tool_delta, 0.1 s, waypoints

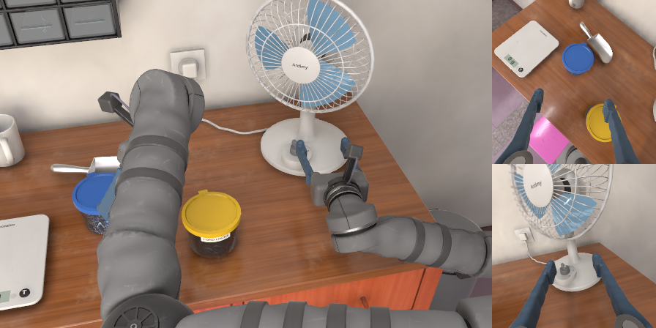R 154 695 864, -9 11 99, 100 0 9, 77. L -184 623 665, -31 90 31, 70 0 71, 124. Camera 801, 0 65 76, 100 1 0

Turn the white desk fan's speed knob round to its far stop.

R518528473504501499544 L500500500500501501500
